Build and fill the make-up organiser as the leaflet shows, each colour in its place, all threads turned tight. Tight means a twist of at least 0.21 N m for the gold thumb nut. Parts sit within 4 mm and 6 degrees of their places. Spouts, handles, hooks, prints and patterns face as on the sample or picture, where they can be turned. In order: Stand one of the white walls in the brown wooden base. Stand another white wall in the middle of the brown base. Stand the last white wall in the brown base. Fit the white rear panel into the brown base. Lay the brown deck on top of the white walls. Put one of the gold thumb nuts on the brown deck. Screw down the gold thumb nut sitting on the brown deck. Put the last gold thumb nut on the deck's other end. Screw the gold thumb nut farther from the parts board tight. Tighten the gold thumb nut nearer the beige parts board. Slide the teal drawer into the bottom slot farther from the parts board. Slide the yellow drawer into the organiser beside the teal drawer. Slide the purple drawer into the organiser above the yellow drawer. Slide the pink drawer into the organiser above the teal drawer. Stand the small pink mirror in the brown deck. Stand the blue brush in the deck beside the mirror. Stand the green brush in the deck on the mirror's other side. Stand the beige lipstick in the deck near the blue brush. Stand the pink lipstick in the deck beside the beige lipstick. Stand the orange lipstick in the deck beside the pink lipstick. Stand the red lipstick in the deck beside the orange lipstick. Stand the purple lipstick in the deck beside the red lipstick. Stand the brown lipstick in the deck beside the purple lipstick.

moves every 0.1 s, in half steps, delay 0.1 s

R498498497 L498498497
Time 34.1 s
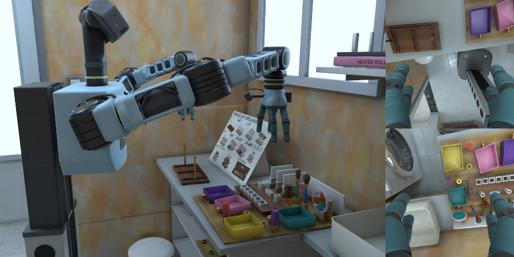C513 R560558499500600500485500599112t519434631i519566631m481566631r481434631e509515443 L493559592500600500515500401112t519566631i519434631m481434631r481566631e428528625

B500500503
B502502509
B504504518
L498500501 B506505528
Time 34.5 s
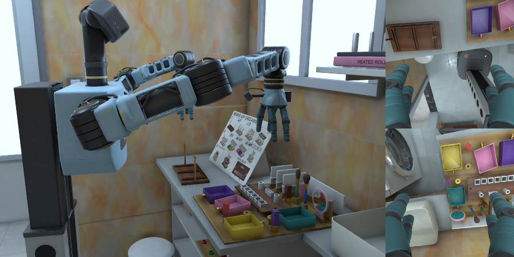C513 R561557501500600500484500599112t519434631i519566631m481566631r481434631e509515445 L491559593500600500517500401112t519566631i519434631m481434631r481566631e427528625

B507507538
B509509546
B510511553
B511512560
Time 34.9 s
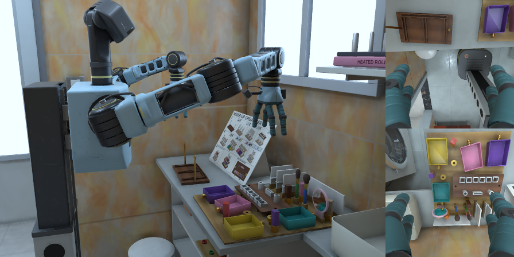C513 R562557522500600500472500596112t519434631i519566631m481566631r481434631e517515458 L482559606500600500528500404112t519566631i519434631m481434631r481566631e416528629

B512513567
B513514572
B514515577
B515515580
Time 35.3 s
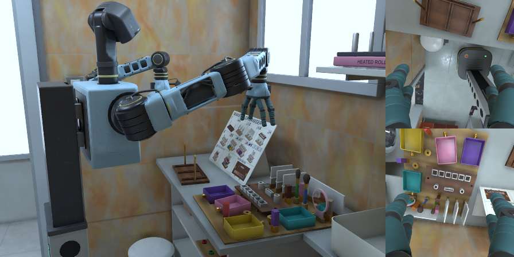C513 R558557558500600500453500588112t519434631i519566631m481566631r481434631e526515484 L463559623500600500547500412112t519566631i519434631m481434631r481566631e394528632

B515516582
R498500497 B515516582
B515516582
B515516581
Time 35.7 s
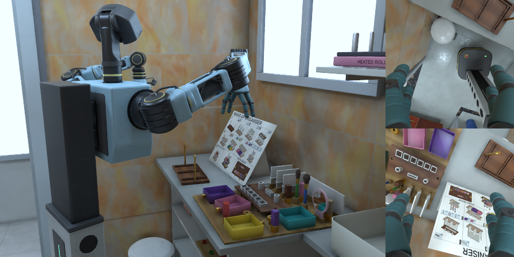C513 R544558598500600499433500574112t519434631i519566631m481566631r481434631e531515519 L436559638500600500567500426112t519566631i519434631m481434631r481566631e367528630

B514516579
B514515576
B513514572
B512513566
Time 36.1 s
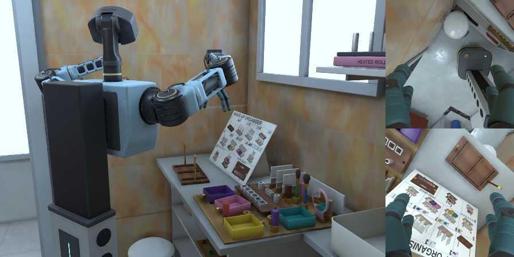C513 R521558632500600499418500557112t519434631i519566631m481566631r481434631e527515552 L407559646500600500582500443112t519566631i519434631m481434631r481566631e341528622

B511511559
B510510552
B508508544
B507507536
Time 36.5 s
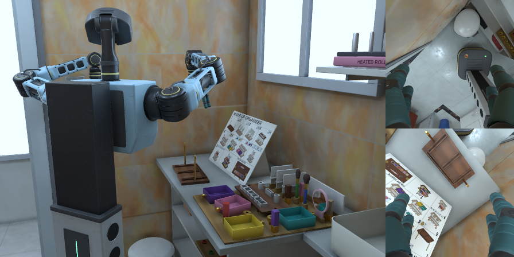C513 R500558653500600499409500542112t519434631i519566631m481566631r481434631e519515577 L385559647500600500591500458112t519566631i519434631m481434631r481566631e324528612

B505505527
B503503518
B502501508
hold
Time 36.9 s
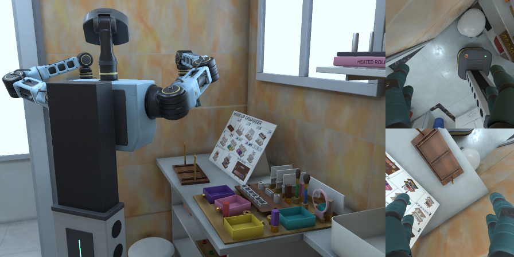C513 R490558660500600499406500535112t519434631i519566631m481566631r481434631e514515588 L376559647500600500594500465112t519566631i519434631m481434631r481566631e316528606

hold
hold
hold
hold
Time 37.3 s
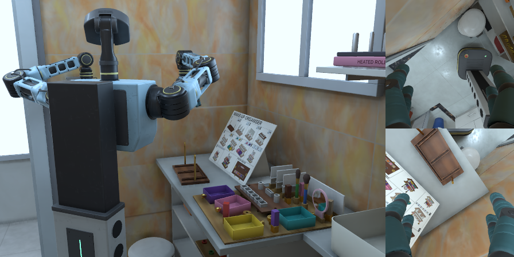C513 R491558660500600500406500535112t519434631i519566631m481566631r481434631e514515588 L376559647500600500594500465112t519566631i519434631m481434631r481566631e316528606

hold
hold
hold
R510502486500504500500t500509500i500491500m500491500r500509500
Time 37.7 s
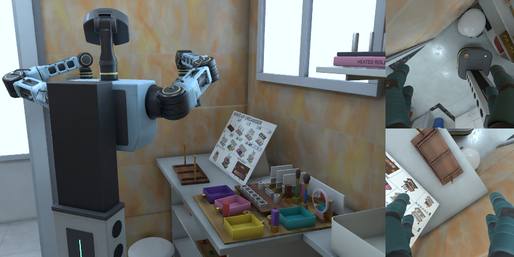C513 R490558660500600500406500535112t519434631i519566631m481566631r481434631e514515588 L376559647500600500594500465112t519566631i519434631m481434631r481566631e316528606

R522504474500508500500t500512500i500488500m500488500r500512500
R544510451500516500500t500511500i500489500m500489500r500511500
R567518429500524500500t500511499i500490499m500490499r500510499
R589526406500532500500t500511500i500489500m500489500r500511500
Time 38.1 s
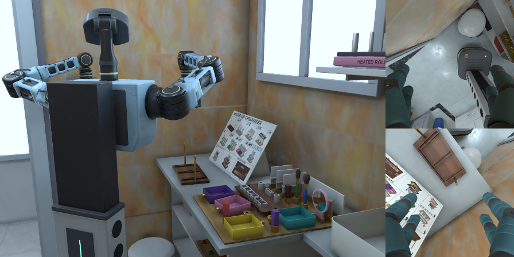C513 R495559656500600500409500541092t519446631i519554632m481554632r481446632e519515585 L376559647500600500594500465112t519566631i519434631m481434631r481566631e316528606

R601532391500536500500t500511500i500489500m500489500r500511500
R609532384498540501500t500512500i500488500m500488500r500512500
R611532380498540501500t500512500i500489500m500489500r500511500
R612532382498542501500t500512500i500489500m500489500r500511500
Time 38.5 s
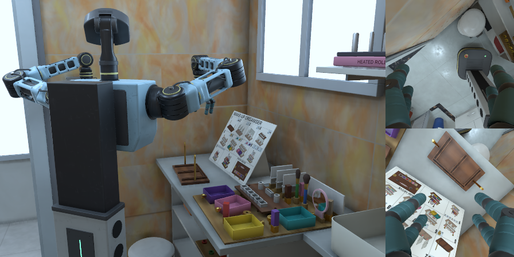C513 R511564638500600501419500559065t519461631i519542631m481542631r481458631e537516569 L376559647500600500594500465112t519566631i519434631m481434631r481566631e316528606

R615530382498542501500t500512500i500488500m500488500r500511500
R616526384498542501500t500512500i500488500m500488500r500512500
R618522383498542501500t500512500i500488500m500488500r500512500
R621520388497542499500t500506500i500487500m500487500r500513500
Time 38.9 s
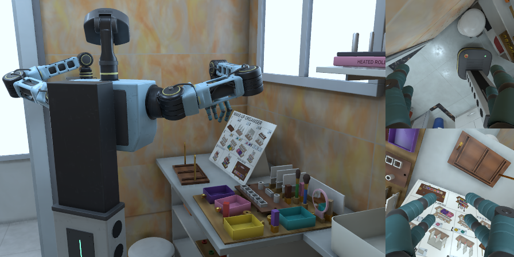C513 R531569619500600501436499577037t519476631i519529632m481529632r481471632e550522547 L376559647500600500594500465112t519566631i519434631m481434631r481566631e316528606

R624520393497542499500t500506500i500494500m500494500r500506500
R632522405497542499500t500503500i500494500m500494500r500506500
R638524415499540498500t500505499i500494498m500494498r500506498
R646528431499538498500t500509497i500486495m500486495r500514495
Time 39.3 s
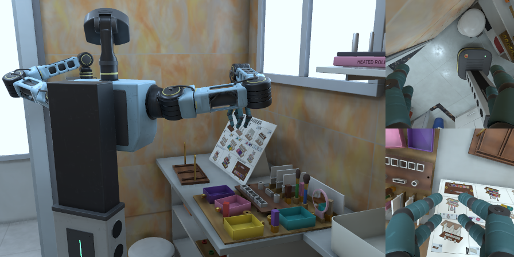C513 R552573602499600501457499590021t519483631i519519631m481519631r481480632e553530527 L376559647500600500594500465112t519566631i519434631m481434631r481566631e316528606

R650532445499532498500t500499500i500499500m500499500r500502500
R645546460499522498500t500497501r500498501
R636562471
R614592478498504497500e499502517
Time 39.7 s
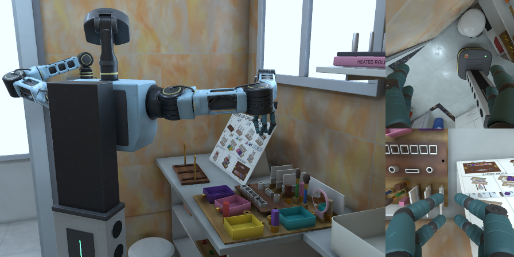C513 R576579593498600501472499596016t519484631i519515631m481515631r481485630e553534520 L376559647500600500594500465112t519566631i519434631m481434631r481566631e316528606

R589614484
R561624488
R537620491
R519594493
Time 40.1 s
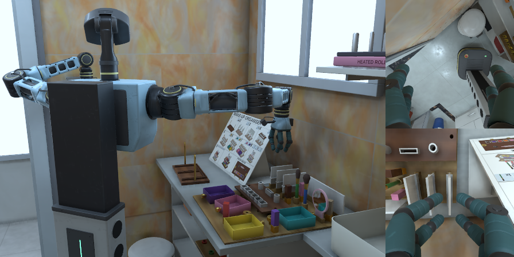C513 R591598590499600500473500596018t519483631i519517631m481517631r481483631e553535524 L376559647500600500594500465112t519566631i519434631m481434631r481566631e316528606

R507566496
R501534497
hold
R499504498
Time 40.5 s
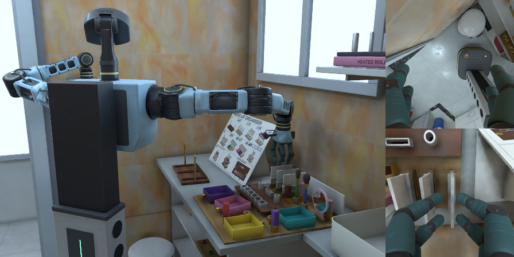C513 R592609590499600500473500596018t519483631i519517631m481517631r481483631e554537526 L376559647500600500594500465112t519566631i519434631m481434631r481566631e316528606

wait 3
R499498498
hold
R498496497
hold
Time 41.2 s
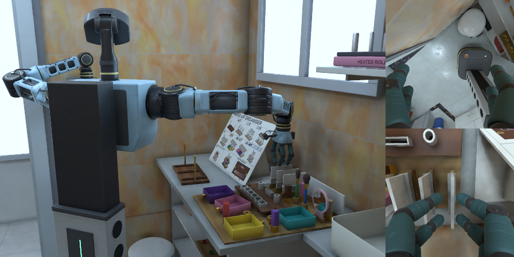C513 R592609590500600500473500596018t519483631i519517631m481517631r481483631e554538526 L376559647500600500594500465112t519566631i519434631m481434631r481566631e316528606

hold
hold
R500502504
R502508511
R501518509
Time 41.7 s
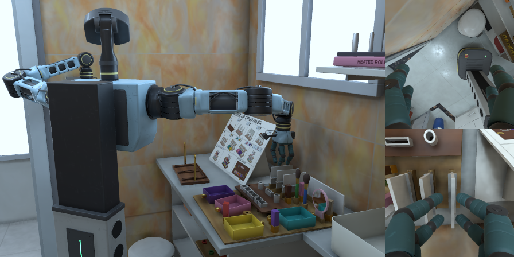C513 R592609590500600500473500596018t519483631i519517631m481517631r481483631e554538526 L376559647500600500594500465112t519566631i519434631m481434631r481566631e316528606

R500526504
R498528501
R499526498
R498522497
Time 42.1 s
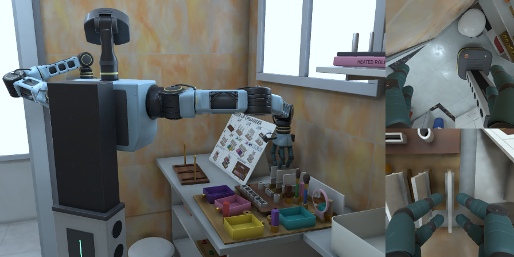C513 R593613591500600500473500596018t519483631i519517631m481517631r481483631e554538528 L376559647500600500594500465112t519566631i519434631m481434631r481566631e316528606

R499516498
hold
hold
hold
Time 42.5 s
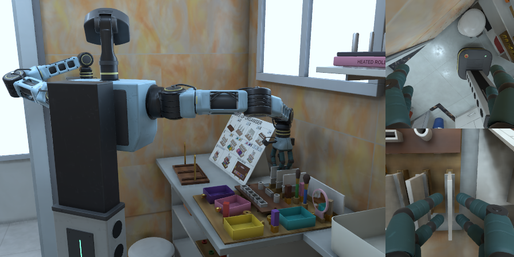C513 R593616591500600500473500596018t519483631i519517631m481517631r481483631e554539529 L376559647500600500594500465112t519566631i519434631m481434631r481566631e316528606

hold
Rt500505500i500495500m500495500r500504500
hold
Rt500506500i500495500m500495500r500505500
Rt500506500i500495500m500495500r500505500
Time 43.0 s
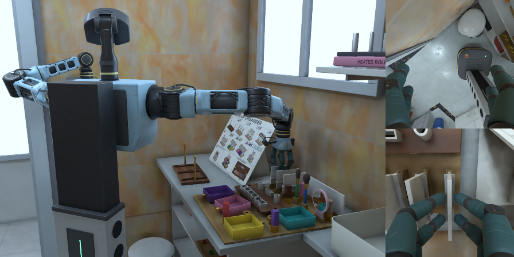C513 R593616591500600500473500596010t519487631i519513631m481513631r481486631e554539529 L376559647500600500594500465112t519566631i519434631m481434631r481566631e316528606

Rt500506500i500495500m500495500r500504500
Rt500506500i500495500m500495500r500505500
Rt500500499i500499500m500499500r500505501
Rt500503499i500497499m500497499r500501500
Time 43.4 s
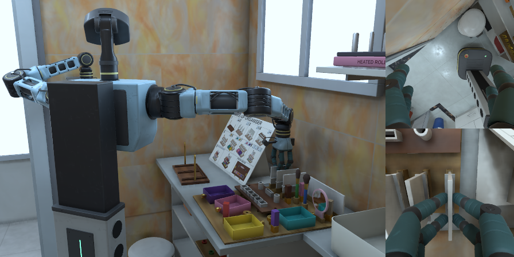C513 R593616591500600500473500596003t519491632i519510632m481510632r481490631e554539529 L376559647500600500594500465112t519566631i519434631m481434631r481566631e316528606

Rt500508496i500490495m500490495r500507496
Rt500512495i500483492m500483492r500514492
Rt500515493i500479489m500479489r500519490
Rr500517491
Rr500517491
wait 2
R497486499
R496472498
